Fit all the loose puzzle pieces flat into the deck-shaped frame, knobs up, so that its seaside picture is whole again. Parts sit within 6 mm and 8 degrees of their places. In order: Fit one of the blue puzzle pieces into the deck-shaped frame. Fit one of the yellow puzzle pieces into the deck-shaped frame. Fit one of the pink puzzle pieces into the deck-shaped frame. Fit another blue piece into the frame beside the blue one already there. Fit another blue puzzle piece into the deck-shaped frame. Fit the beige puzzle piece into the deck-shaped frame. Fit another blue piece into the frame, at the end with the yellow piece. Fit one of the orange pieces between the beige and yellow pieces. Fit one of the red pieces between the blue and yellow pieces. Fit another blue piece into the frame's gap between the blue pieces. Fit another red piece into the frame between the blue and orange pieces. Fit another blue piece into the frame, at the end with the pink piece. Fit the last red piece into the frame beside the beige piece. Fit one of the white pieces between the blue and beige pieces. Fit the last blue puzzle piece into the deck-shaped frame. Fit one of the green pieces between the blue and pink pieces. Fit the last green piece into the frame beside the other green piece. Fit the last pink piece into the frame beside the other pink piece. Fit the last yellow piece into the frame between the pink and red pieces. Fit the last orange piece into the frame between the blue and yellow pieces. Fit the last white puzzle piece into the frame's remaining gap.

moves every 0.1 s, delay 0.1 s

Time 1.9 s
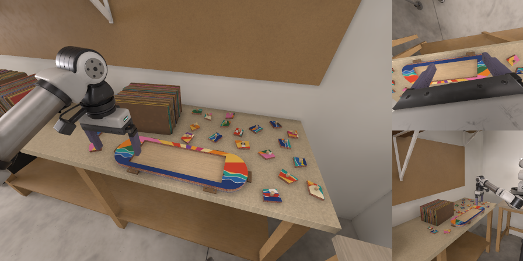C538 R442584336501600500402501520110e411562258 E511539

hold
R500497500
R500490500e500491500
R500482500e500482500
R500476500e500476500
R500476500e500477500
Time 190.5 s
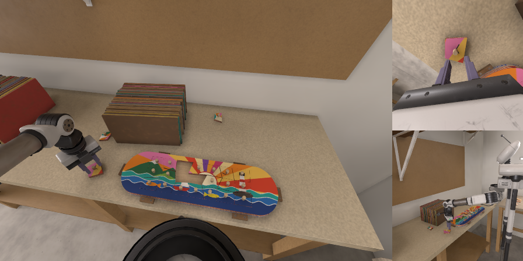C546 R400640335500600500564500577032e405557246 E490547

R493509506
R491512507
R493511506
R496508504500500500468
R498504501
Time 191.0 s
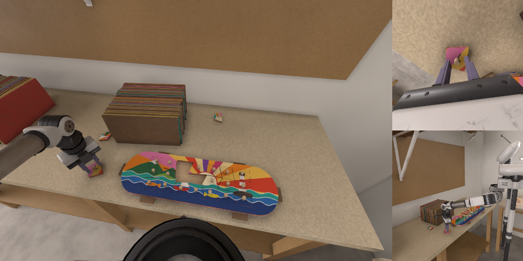C546 R397644337500600500564500577032e404560249 E490547

hold
hold
hold
R500500500
R500499500
R500494500
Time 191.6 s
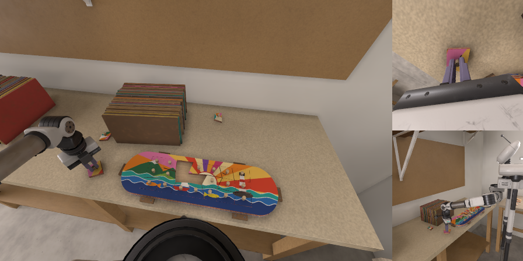C546 R396645338500600500564500577010e404561250 E490547

R501486500
R505477500500499500500
R512471500500497500500
R525473501500493500500
R540479501500488499500
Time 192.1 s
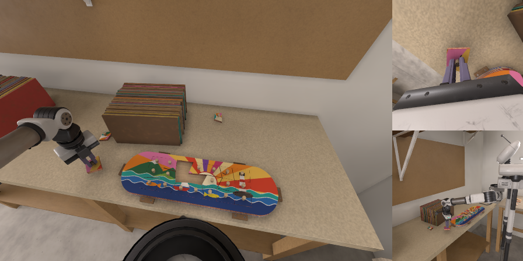C546 R401634338500600501560500580010e406554248 E490547

R554489501499485500500
R563496501499483500500e503489508
R568500501500481500500e499503511
R568500501500480499500e499504515
R568500502500481499500e502496523
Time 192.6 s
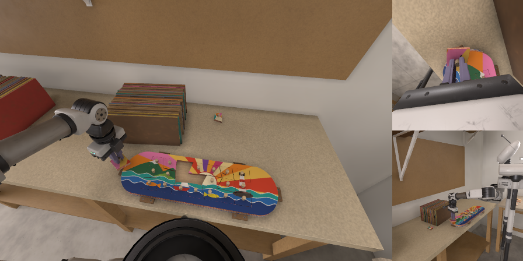C546 R433631338500600500533500594010e407550253 E490547

R568500501500481499500e504494528
R568500501500480500500e502506533
R567500501500480500500e504507538
R566502502500481500500e509501545
R563503502500482499500
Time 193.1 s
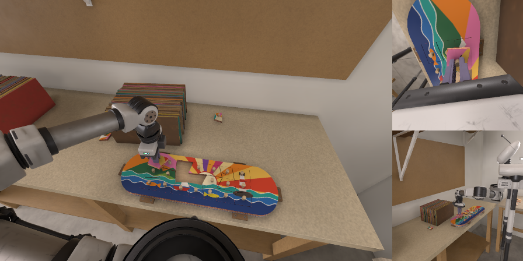C546 R467631338499600500500500600010e410550272 E490547

R552509501500485499500
R538514500500489499500
R522515500501494500500
R510513500500497500500
R503508500
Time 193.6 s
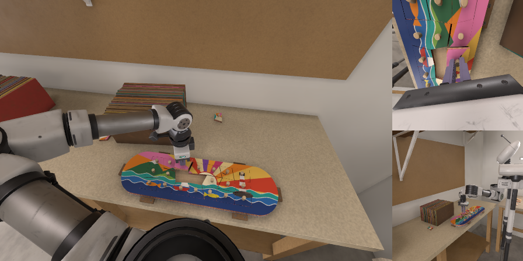C546 R485637338500600500484500599010e415551287 E490547

hold
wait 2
R499500500
R499501500
R499503500
R500504500
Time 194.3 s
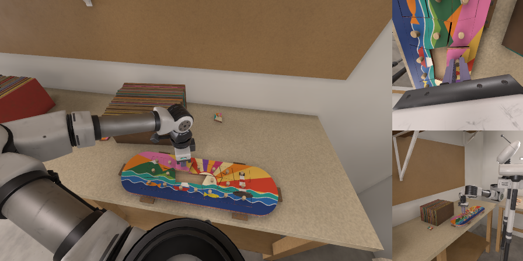C546 R485638338500600500483500599010e415551287 E490547

R500504500
R500505500
R500505500
R500505501501500500500
R500504501
